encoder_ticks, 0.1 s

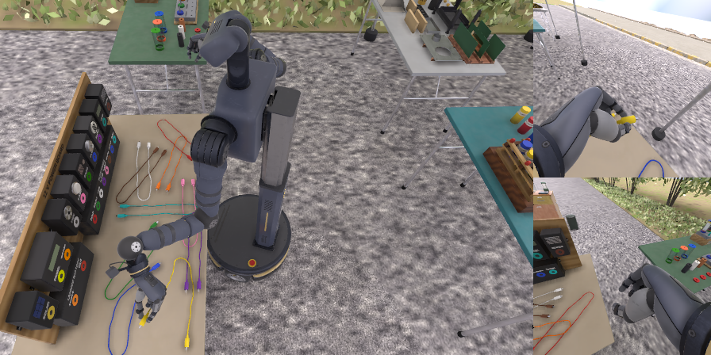R joints -20 51 46 128 74 -79 41, 407 -398 1117, 18 50 -85, 94 -34 0, 13, tips 15 27 124, 16 67 126, 6 43 74, -10 40 66, -22 39 60. L joints 1 12 61 112 -47 -97 113, 131 695 982, 5 69 -72, 100 -7 0, 4, tips 15 -33 124, 16 -58 126, 7 -45 62, -10 -43 56, -22 -42 51. Torso joints 783. Base. Camera -222 804 2057, 10 -56 -82, -96 -26 6
1822,2630,2576,3508,2889,1144,2516,13,15,27,124,16,67,126,6,43,74,-10,40,66,-22,39,60,2058,2180,2745,3321,1515,943,3332,4,15,-33,124,16,-58,126,7,-45,62,-10,-43,56,-22,-42,51,783,0,0,2048

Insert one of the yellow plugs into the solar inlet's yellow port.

1822,2630,2577,3508,2889,1143,2516,13,15,27,124,16,67,125,6,43,74,-10,40,66,-21,39,60,2047,2194,2735,3362,1582,961,3254,0,16,-41,122,17,-50,123,7,-45,64,-11,-43,56,-21,-41,51,782,0,0,2048
